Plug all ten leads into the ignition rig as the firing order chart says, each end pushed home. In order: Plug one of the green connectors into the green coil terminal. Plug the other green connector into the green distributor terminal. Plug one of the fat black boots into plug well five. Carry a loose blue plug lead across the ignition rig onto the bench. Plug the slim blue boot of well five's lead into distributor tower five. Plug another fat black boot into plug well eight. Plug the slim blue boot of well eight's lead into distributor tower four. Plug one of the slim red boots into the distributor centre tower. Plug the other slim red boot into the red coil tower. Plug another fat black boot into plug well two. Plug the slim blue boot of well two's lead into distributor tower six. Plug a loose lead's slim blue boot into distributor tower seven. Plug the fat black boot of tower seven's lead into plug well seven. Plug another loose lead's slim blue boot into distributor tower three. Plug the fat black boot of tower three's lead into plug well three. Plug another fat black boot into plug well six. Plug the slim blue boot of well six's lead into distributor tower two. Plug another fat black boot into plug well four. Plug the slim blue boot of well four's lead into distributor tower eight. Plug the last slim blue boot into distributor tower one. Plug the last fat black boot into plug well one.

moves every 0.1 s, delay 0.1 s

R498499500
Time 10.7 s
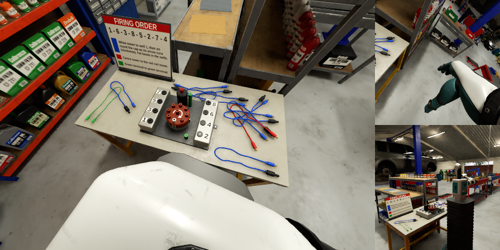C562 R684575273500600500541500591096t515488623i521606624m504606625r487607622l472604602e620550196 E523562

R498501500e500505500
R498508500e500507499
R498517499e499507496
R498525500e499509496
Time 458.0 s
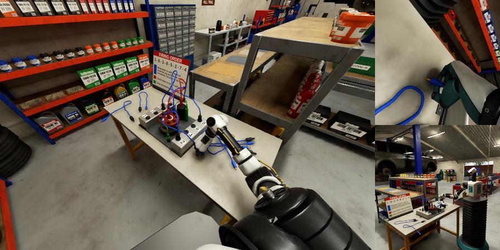C543 R523659363490596525431511428002t518534606i518558607m506544567r490540560l479539554e570616298 E470542

Rm500500497r500501498l500501498
hold
hold
R504487500501500501500m500501498r499501499l500501499
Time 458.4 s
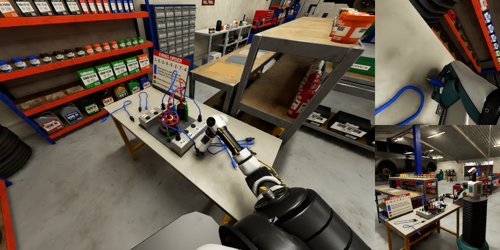C543 R523659363490596525431511428002t518534606i518559607m506544564r491541558l479540552e570616298 E470542

R509474502
R515460503501499502500
R519452503502499503500r500501499l500501499
R521446503502498504500
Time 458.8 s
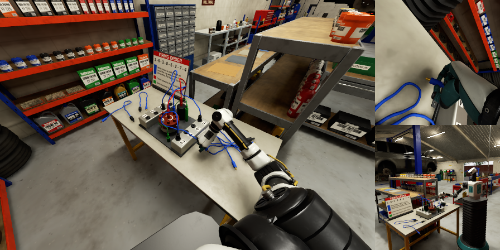C543 R529645364487595527431511428002t518534606i518559608m506545563r490541557l478541551e582606300 E470542

R519445502502498504500
R512443504503499505500
R504443506503500506500
R495444511505501507500
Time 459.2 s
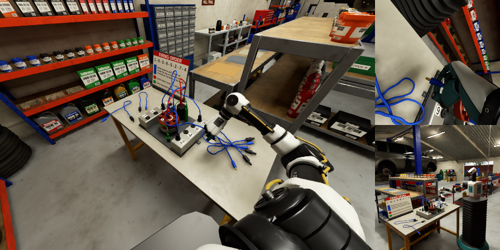C543 R534623366481593530432510427002t518534606i518559608m506545563r490542556l478542551e595585304 E470542

R489447516506502507500
R482452521508503508500
R476457525509504508500
R469464528510505509500
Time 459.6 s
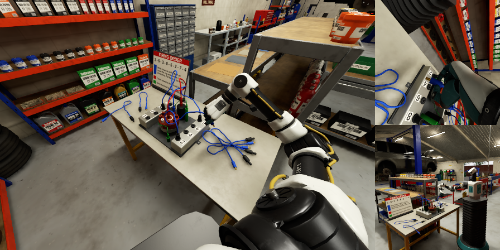C543 R527603375473587541428510431002t518534606i518559608m506545563r490542556l478542551e591583310 E470542

R464473530511506510500
R460487532513507511500
R459499533514507512500
R459512532514508512500
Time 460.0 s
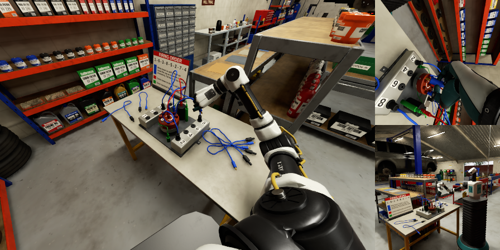C543 R512597389465575557421509439002t518534606i518559608m506545563r490542556l478542551e576594316 E470542

R461519532515508512500
R461523531516508512500
R461522530515507512500
R461526529514507511500
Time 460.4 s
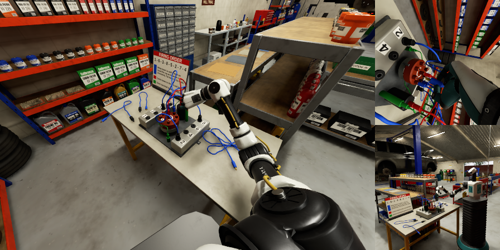C543 R496604403461556573414507450002t518534606i518559608m506545563r490542556l478542551e560606315 E470542

R464529526512506509500
R474529518508504505500
R486524510504502502500
R496514504
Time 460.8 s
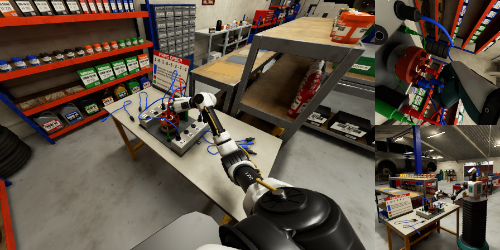C543 R486615413461544581411505455002t518534606i518559608m506545563r490542556l478542551e547611313 E470542

hold
hold
hold
hold
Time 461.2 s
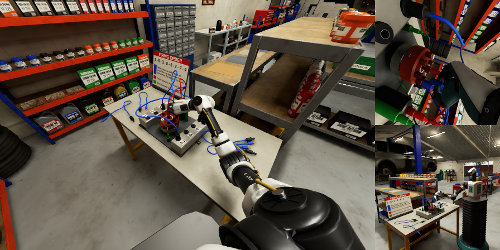C543 R486617413462543581411505455002t518534606i518559608m506545563r490542556l478542551e547612313 E470542

hold
hold
hold
hold
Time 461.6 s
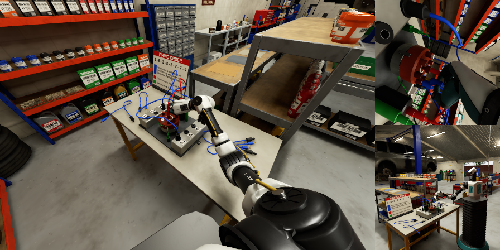C543 R486617413462544581411505455002t518534606i518559608m506545563r490542556l478542551e547612313 E470542

hold
hold
hold
hold
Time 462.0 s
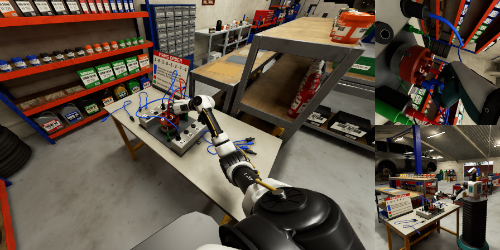C543 R486617413462544581411505455002t518534606i518559608m506545563r490542556l478542551e547612313 E470542

hold
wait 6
R499498499501500501500
R500499499502500504500
R500500498504500507500
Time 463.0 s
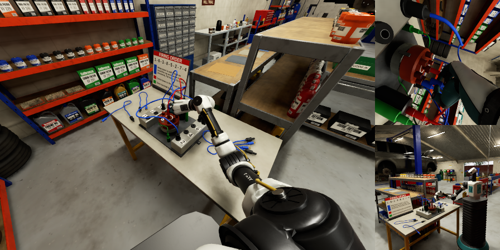C543 R485617413461542582411504455002t518534606i518559608m506545563r490542556l478542551e547612312 E470542

R501500498506500509500
R500500498506500509500
R500503498
R499506498t502522486i505477483r500501499
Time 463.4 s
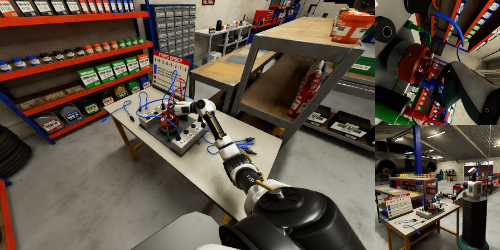C543 R486617413457532584410497456002t518534606i518559608m506545563r490542556l478542551e551614310 E470542

R499506498
R499504499
R500503499
R500503498
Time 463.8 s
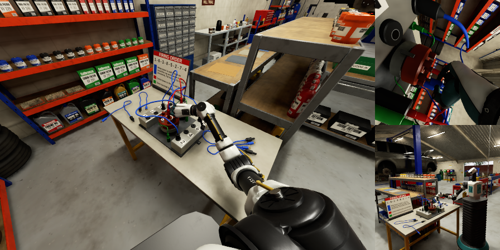C543 R485619413457531585411497455002t517534606i519559608m506545563r490543556l478542551e551614309 E470542

R500503498500500500500
hold
hold
R500503500496498497500
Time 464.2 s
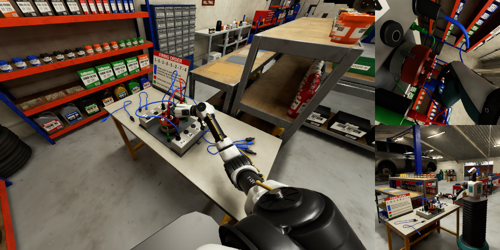C543 R485620413457531585411497455002t516534606i519559608m506545563r490543555l478542551e551614310 E470542

R500503500492497495500
R500504500489496494500t505523485i505476484
R500503500490496495500
R501506500492495497500
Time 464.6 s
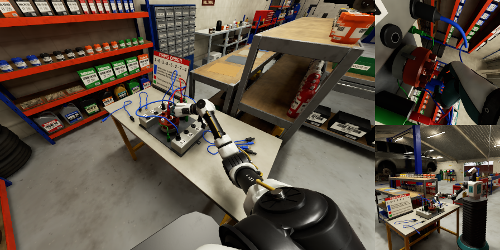C543 R485621413455542579412497452002t516534606i518559608m506545563r490543555l478542550e548611314 E470542

R502509499495494500500
R503512499497493502500
R503514499498491502500
R503517500498490501500
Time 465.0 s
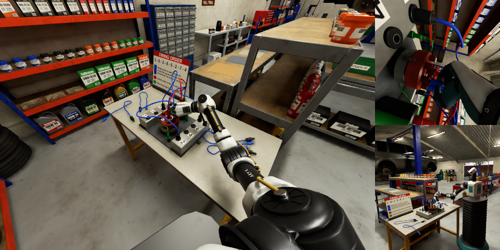C543 R485623414448546572417493445002t514535606i518559608m506545563r490543555l478542551e548607318 E470542

R502518501499489500500
R502516501499489499500
R501512500499490498500
R500508500500493498500
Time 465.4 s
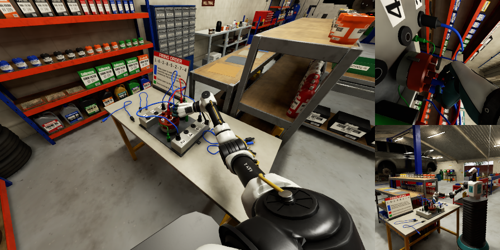C543 R485624414437545564426492433002t514535605i518560608m506545563r490543555l478542550e544600324 E470542

R499504499501497497500
R498500499501499496500
R498497498502500496500
R498497498
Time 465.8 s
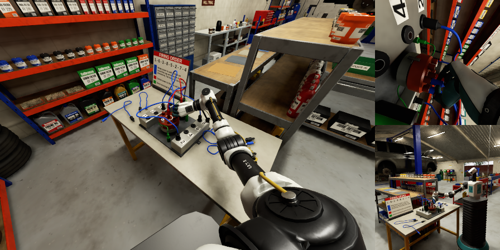C543 R485624413436547561429495430002t516535605i518559608m506545563r490543555l478542550e544600324 E470542

Rt505523485i506475482
hold
hold
R499496499
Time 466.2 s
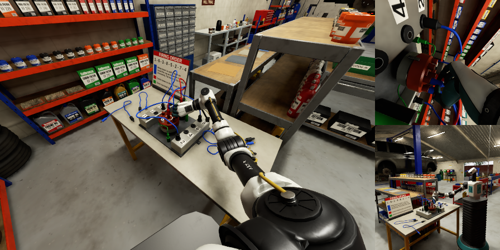C543 R485623412437547562429497430002t516534606i518559608m506545563r490543555l478542550e544600323 E470542

R499495499
R499496499t503517490i504482488m500500503r500499502l500499501
R500498499t501503498i501497496m500499506r500499504l501499503
Rt500493500i499508499m500501508r500498508l501498508
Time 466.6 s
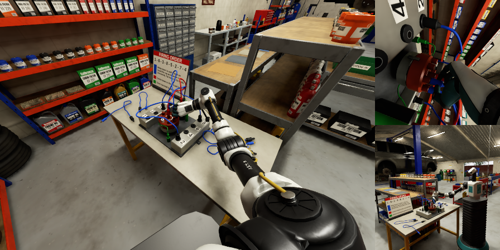C543 R485623412437547562429497430002t517534606i518559608m506544564r490542556l478541551e544600323 E470542

Rt500491500i499509499m500498508r500499505l500498505
R499498498t500489502i499509500m500500506l500499503
R500497497t500495501i499505500m500499504r500500502l500500503
R506492493i500501500r500500503l501500502
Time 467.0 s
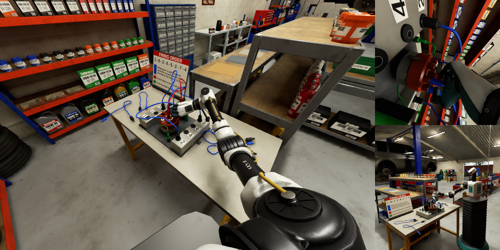C543 R485623412437546562429497430016t517525606i517569608m506543573r490541562l478539557e544600323 E470542

R512486487t500501500i500499500
R520478480r500500502l500500501
R525471475500500501500
R526467474
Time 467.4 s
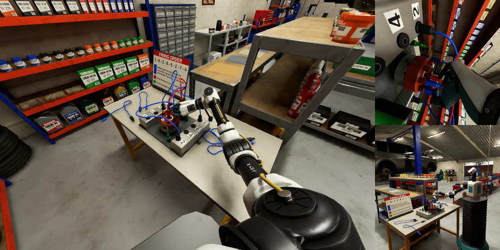C543 R491617407437547562428497430016t517525607i517569608m506543574r490541565l479539559e557603318 E470542

R524468475
R518473479
R512481485
R505489492
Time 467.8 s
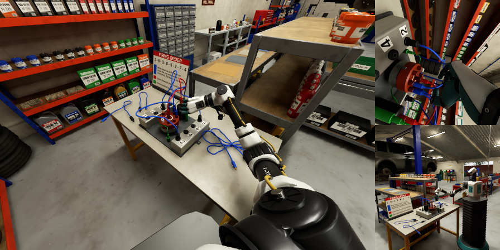C543 R499606398437546562428496430016t517525607i517569608m506543574r490541566l478539560e571600314 E470542

hold
hold
hold
hold
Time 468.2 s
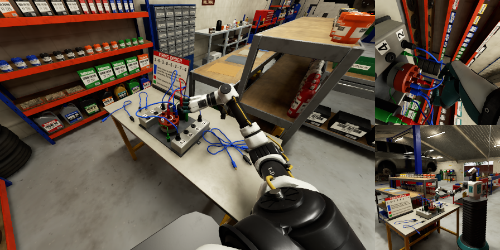C543 R500604397437546562429496430016t517525607i517569608m506543574r490541566l478539560e573600313 E470542

hold
R502488503499501498500t499495500i499505500
R504478508497502496500
R508470516493504493500t500496500
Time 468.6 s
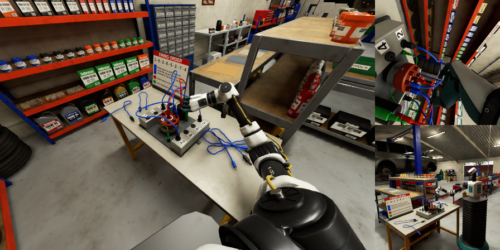C543 R501600399439549562428497431021t516522607i517573608m506543574r490541566l478539560e571598316 E470542

R510469522490506491500i500501500
R512466526488508489500
R511467524489508489500
R509471518491507491500
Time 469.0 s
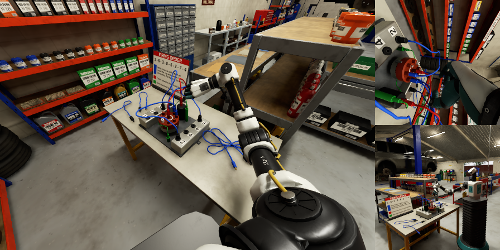C543 R507589408452565558421496439023t517520607i516574608m506543575r490541566l478539560e559589326 E470542

R506479510494505494500
R504488503497503496500
R502495500499501498500
hold
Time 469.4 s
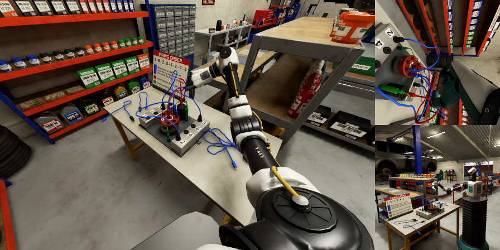C543 R509584411458572556418497443023t517520607i516574608m506543575r490541566l478539560e554583331 E470542

hold
R499498498
hold
hold
hold
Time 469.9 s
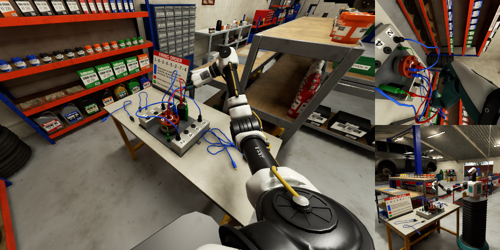C543 R509584411458572556418497442023t517520607i516574608m506543575r490541566l478539560e553583330 E470542

R500498497
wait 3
Rt500500501i500501502
Rt501495508i499507510
Rt502484516i498519516
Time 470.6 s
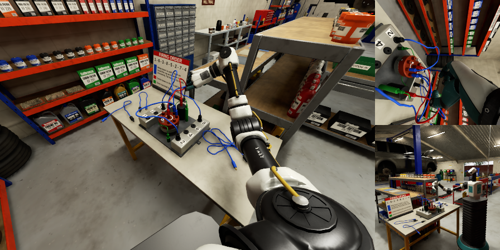C543 R509584411458572556418498442023t517520607i516574609m506543575r490541566l478539560e554583330 E470542

Rt500474516i499525514
Rt498475508i500520506
Rt498484501i501511500
Rt498492498i501505498
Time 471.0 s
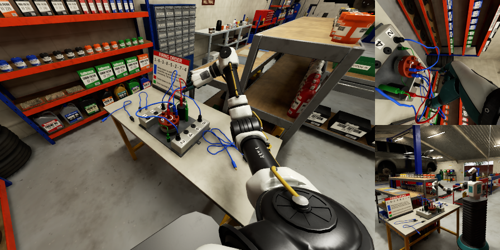C543 R509584411458572556418497442064t517493624i515601625m506543575r490541566l478539560e554583330 E470542

hold
hold
Ri500501500
hold
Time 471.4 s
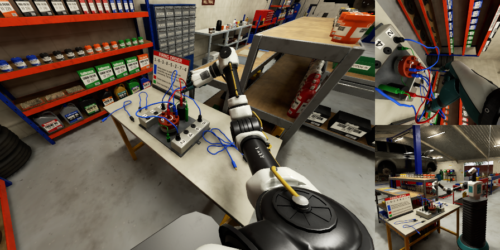C543 R509584411458572556418497442071t515488623i516605623m506543575r490541566l478539560e554583330 E470542

hold
hold
hold
B503501500
B507503500
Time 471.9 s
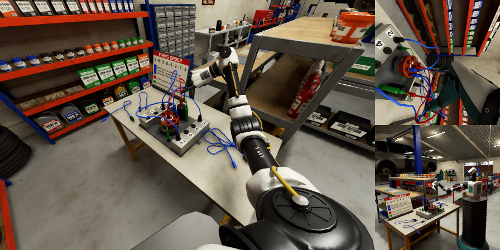C543 R509584411458572556418497442071t515488623i516605624m506543575r490541566l478539560e553583331 E470542

B511505501
R497499500 B515506501
B519508501
B523509501
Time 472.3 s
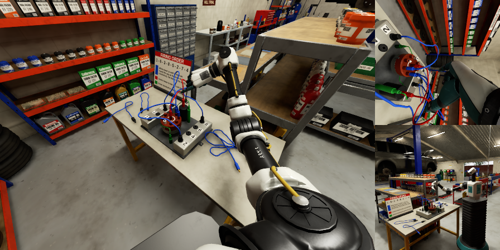C543 R509584411458571556418497442071t515488623i516605624m506543575r490541566l478539560e553583331 E470542

B526511501
B530512501
B533514502
B536515502
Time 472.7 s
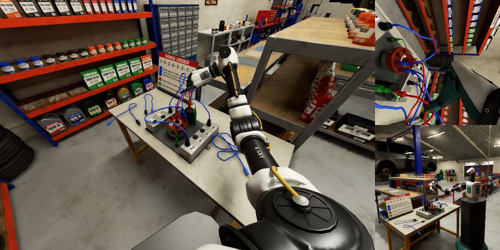C543 R509584411458572556418497442071t515488623i516605624m506543575r490541566l478539560e553583331 E470542

B540516502
B542517502
B544519502
B546519503
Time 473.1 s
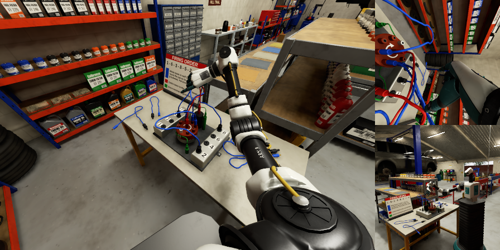C543 R509584411458572556418497442071t515488623i516605624m506543575r490541566l478539560e553583330 E470542

B548519503
B550520502
B549521502
B550521503
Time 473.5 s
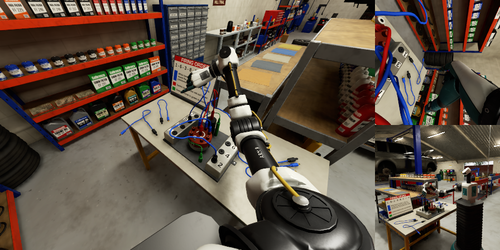C543 R509584411458572556418497442071t515488623i516605624m506543575r490541566l478539560e553583330 E470542

B551521503
B551521502
B549521502
B550521503
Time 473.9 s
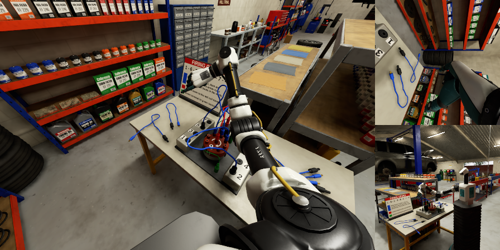C543 R509584411458572556418497442071t515488623i516605624m506543575r490541566l478539560e554583330 E470542

B549520503
B547519502
B544518502
B543518502
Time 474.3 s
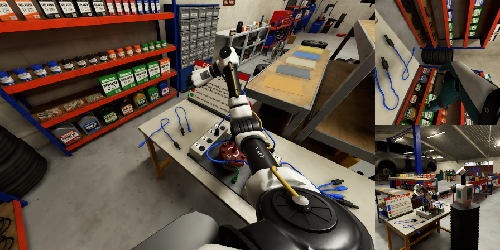C543 R509584411458572556418497442071t515488623i516605624m506543575r490541566l478539560e554583330 E470542

B540516502
B537515502
B534514502
B531513502
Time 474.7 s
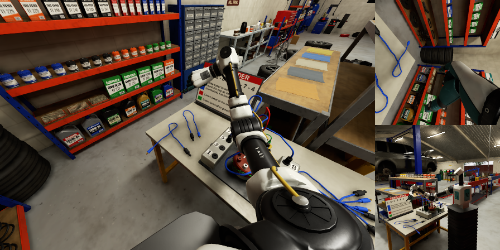C543 R510584411458572556418498443071t515488623i516605624m506543575r490541566l478539560e554583330 E470542

B528512501
B524510501
B520508501
B516506501
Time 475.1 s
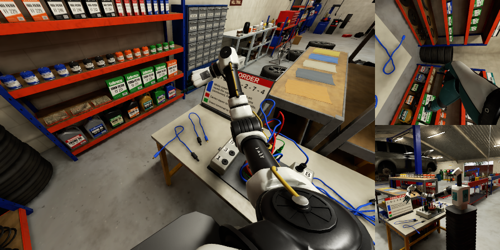C543 R510584411458572556418498442071t515488623i516605624m506543575r490541566l478539560e555583330 E470542

B512505501
B508504500
hold
hold
